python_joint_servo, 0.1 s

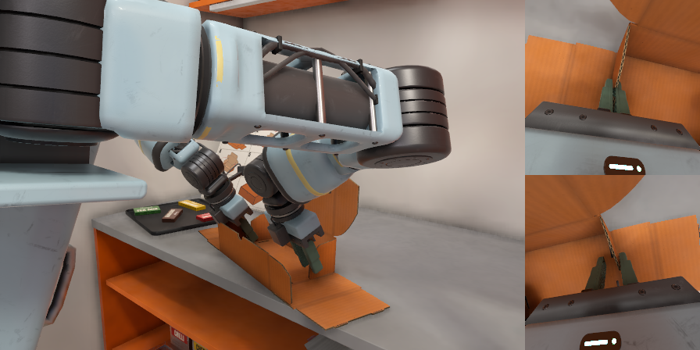R joints 105 18 -108 96 54 -74 102, 539 -72 36, 42 -10 -90, -23 -97 0, 25. L joints 112 32 -122 99 44 -44 81, 582 148 23, 54 -14 -83, -24 -97 0, 3. Torso joints 444. Base. Camera -49 -559 361, 67 71 -20, 73 -69 -1
right.servo_j([1.829, 0.320, -1.879, 1.669, 0.941, -1.299, 1.773])
right.gripper.move(0.025)
left.servo_j([1.952, 0.556, -2.134, 1.721, 0.763, -0.775, 1.406])
left.gripper.move(0.003)
torso.move(0.444)
base.move(0.000, 0.000, 0.000)

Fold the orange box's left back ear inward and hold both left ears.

right.servo_j([1.831, 0.251, -1.860, 1.577, 0.985, -1.291, 1.719])
right.gripper.move(0.030)
left.servo_j([1.941, 0.558, -2.131, 1.719, 0.733, -0.773, 1.421])
left.gripper.move(0.000)
